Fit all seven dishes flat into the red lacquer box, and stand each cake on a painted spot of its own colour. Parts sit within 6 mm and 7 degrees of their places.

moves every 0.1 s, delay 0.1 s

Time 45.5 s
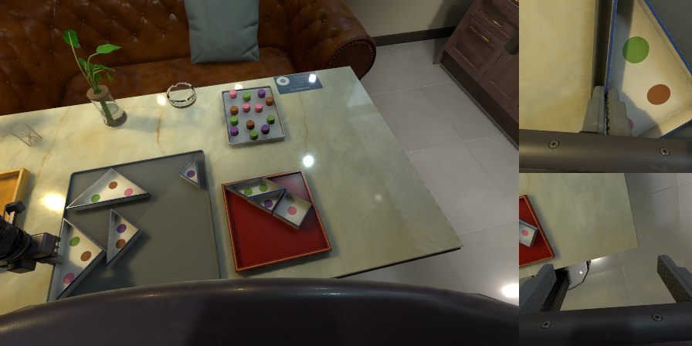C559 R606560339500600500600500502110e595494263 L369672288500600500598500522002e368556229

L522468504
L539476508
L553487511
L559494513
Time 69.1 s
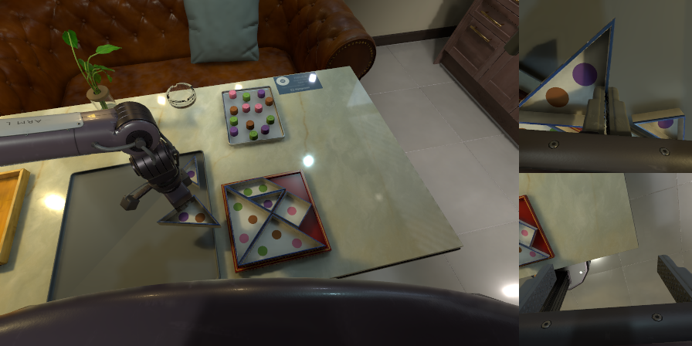C559 R606561338500600500600500502110e595494262 L449660321500600500431500572002e388560289

L513499502501496499500
hold
hold
hold
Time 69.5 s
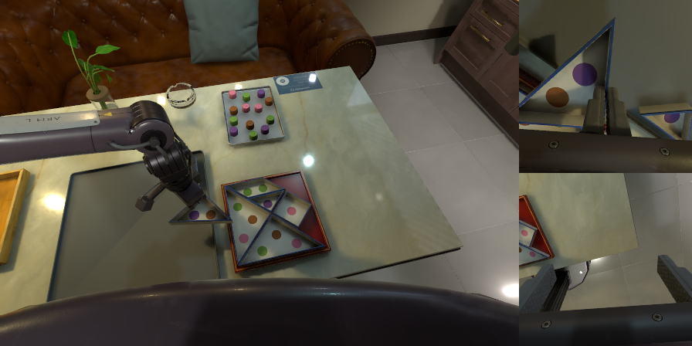C559 R606561338500600500600500502110e595494262 L454660322501600501427500568002e391562293

hold
hold
B501500497
L500499499500499500500 B503500487
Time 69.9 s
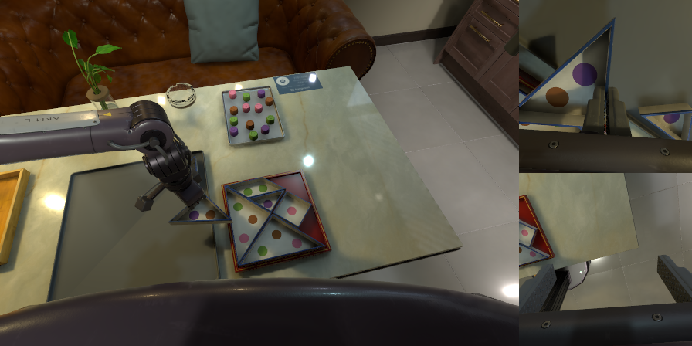C559 R606561338500600500600500502110e595494262 L454660322501600501427500568002e391562293

L500499499 B507501474
B511502461
B514502450
B516501441
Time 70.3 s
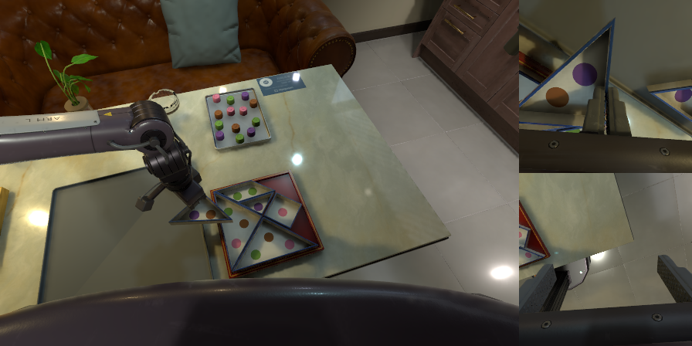C559 R606561339500600500600500502110e594494264 L454660322501600501427500568002e390562291

B518501435
B520502430
B520502427
B520502428
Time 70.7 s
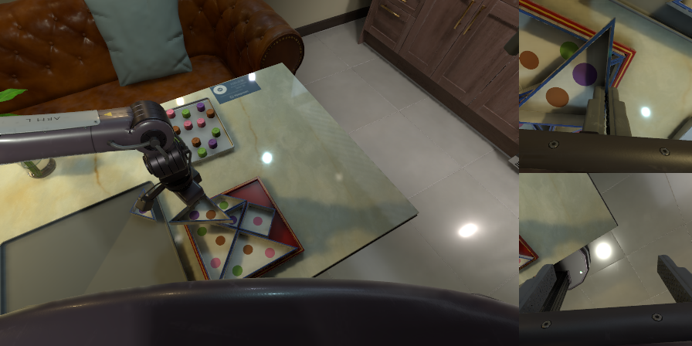C559 R606561338500600500600500502110e594494264 L454660322501600501427500568002e390562289

B519501432
B517501437
B515501444
B512502454
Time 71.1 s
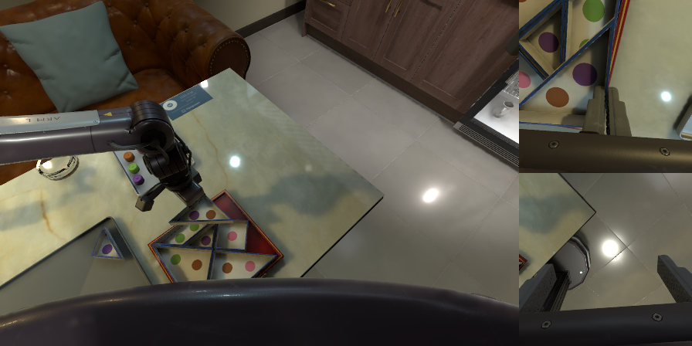C559 R606561338500600500600500502110e594494263 L454660321501600500427500568002e390562289

B509501466
B506501479
hold
hold
